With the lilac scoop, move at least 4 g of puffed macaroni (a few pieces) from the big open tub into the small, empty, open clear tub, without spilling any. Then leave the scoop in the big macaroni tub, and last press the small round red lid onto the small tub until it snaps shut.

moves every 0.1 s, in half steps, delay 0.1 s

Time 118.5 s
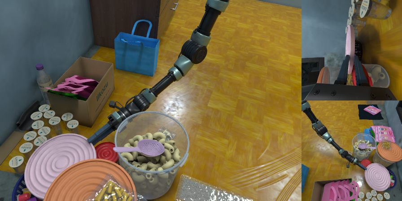C544 R454675368426530439523596518016e552613442

hold
hold
hold
hold
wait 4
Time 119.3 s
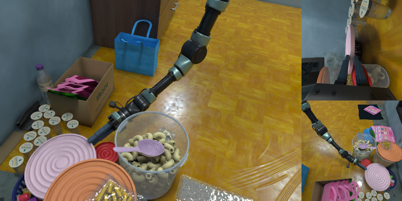C544 R454675368426530439523596519016e552613442

R500500500500500500529
hold
hold
hold
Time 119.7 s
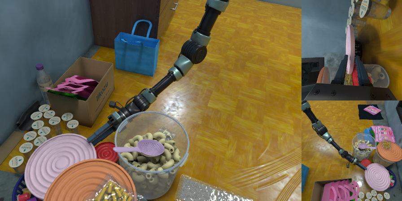C544 R454675368426530439523596519024e552613442

hold
hold
R504498504500500500511
R510496508
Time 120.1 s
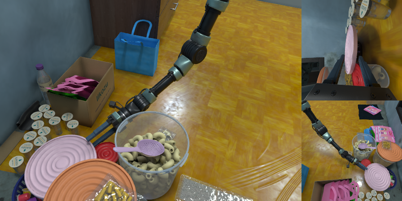C544 R454675368426530439523596518045e552613442

R517494513
R521492517
R521488523
R521482523
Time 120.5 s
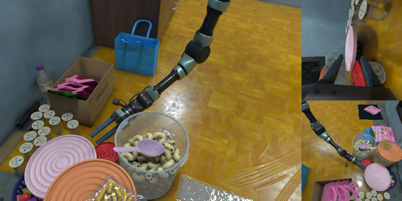C544 R458673372426530439523595519056e557615446

R517478519
R509478516
R507478516
R507476516500498500500
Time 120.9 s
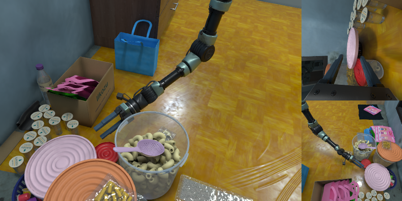C544 R461669376426529440523596518056e563616452

R507472514
R509470514
R509468516e530500509
R507466518
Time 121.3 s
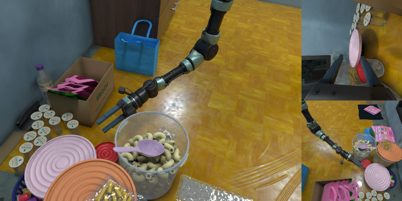C544 R463663379426529439522596519056e568617456

R507462520
R515450521
R517436527
R515442527
